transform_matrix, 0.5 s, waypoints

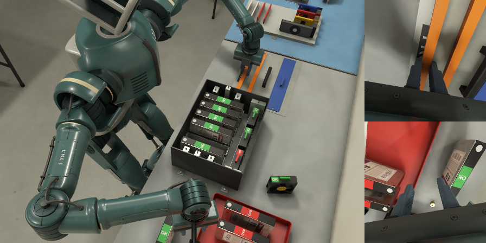R 427 -365 145, 0 0 -100, -83 -56 0, 44. L 372 376 15, 0 1 -100, 100 -2 0, 15. Base. Camera 514 -627 1017, -23 54 -81, 92 39 -1
right matrix: 0.560 -0.828 0.002 0.427 -0.828 -0.560 -0.001 -0.365 0.003 -0.001 -1.000 0.145; gripper: 0.044
left matrix: 0.017 1.000 0.005 0.372 1.000 -0.017 0.007 0.376 0.007 0.004 -1.000 0.015; gripper: 0.015
base: 0.000 0.000 0.000

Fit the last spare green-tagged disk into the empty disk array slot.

right matrix: 0.074 -0.997 -0.004 0.360 -0.997 -0.074 0.003 -0.394 -0.003 0.003 -1.000 0.145
left matrix: 0.009 1.000 0.000 0.372 1.000 -0.009 0.002 0.376 0.002 0.000 -1.000 0.015; gripper: 0.000
base: -0.001 0.000 0.000
